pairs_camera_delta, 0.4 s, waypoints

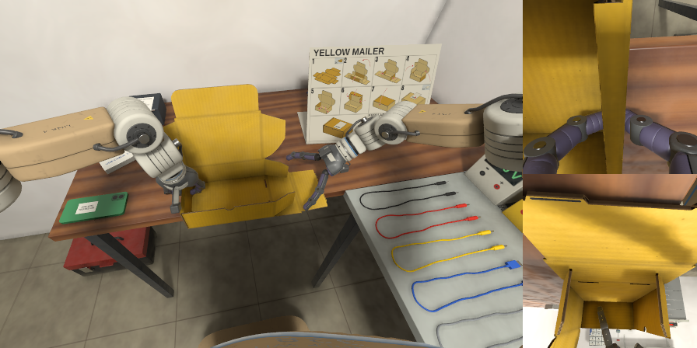R 98 21 659, -75 52 40, 18 75 -64, 126, tips 0 -91 135, 0 90 136. L -201 51 641, -5 37 93, -99 14 -10, 5, tips 0 14 145, 0 -8 143. Base. Camera 1412, 0 -64 -76

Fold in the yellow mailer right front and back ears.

R: position x=-34 y=+9 z=-8 rotation rx=+0.0 ry=+0.8 rz=+1.0 thumb thumb_x=+0 thumb_y=+17 thumb_z=+11 index index_x=+0 index_y=-17 index_z=+10 | L: position x=-2 y=-2 z=-6 grip=+20 thumb thumb_x=+0 thumb_y=+7 thumb_z=+0 index index_x=+0 index_y=-14 index_z=+3 | base forward=+0 left=+0 turn_left=+0.0
